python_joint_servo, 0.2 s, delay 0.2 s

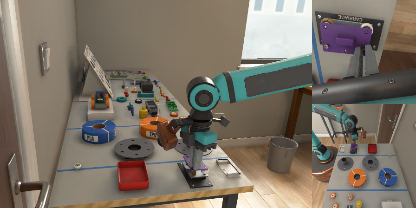R joints 9 -3 109 0 74 -35, 611 -83 60, 0 0 -100, -45 89 0, 7. Base. Camera 818 615 494, -11 -94 -32, -99 10 4
arm.servo_j([0.149, -0.050, 1.905, -0.003, 1.283, -0.615])
arm.gripper.move(0.007)
base.move(0.000, 0.000, 0.000)

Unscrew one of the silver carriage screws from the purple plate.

arm.servo_j([0.149, -0.050, 1.905, 0.000, 1.284, -1.685])
arm.gripper.move(0.000)
